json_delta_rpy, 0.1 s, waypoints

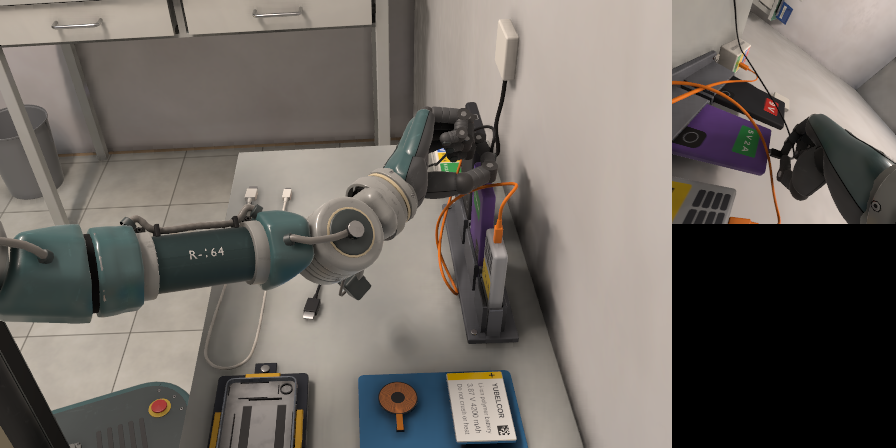R 597 -350 177, 99 -15 -5, 16 97 21, 0, tips 15 39 106, 19 53 109, 7 43 68, -10 41 61, -21 40 55. Base. Camera 253 -896 597, 22 75 -63, 94 -33 -6

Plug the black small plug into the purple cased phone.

{"arm": {"position": {"x": -1.0, "y": 0.5, "z": -7.0}, "rotation": {"roll": -0.2, "pitch": 0.5, "yaw": -0.5}, "thumb": {"thumb_x": 2.9, "thumb_y": 7.5, "thumb_z": -4.0}, "index": {"index_x": 1.7, "index_y": -9.0, "index_z": -5.0}, "middle": {"middle_x": 0.0, "middle_y": 0.3, "middle_z": 1.2}, "ring": {"ring_x": -0.1, "ring_y": -0.1, "ring_z": 0.1}, "little": {"little_x": -0.1, "little_y": -0.6, "little_z": 0.9}}, "base": {"forward": 0.0, "left": 0.1, "turn_left": 0.0}}
